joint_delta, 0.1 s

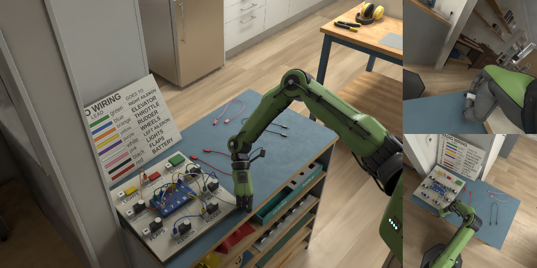R joints -50 110 93 49 54, 385 -357 882, 4 22 -98, 26 94 22, 12, tips 18 28 105, 19 64 108, 7 45 64, -10 42 57. Torso joints 669. Base. Camera 708 399 1941, -17 -73 -66, -96 26 -4

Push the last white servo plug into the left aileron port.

R515502485544515501t499500501i500500500m500499502r500499502 T497 B500500500
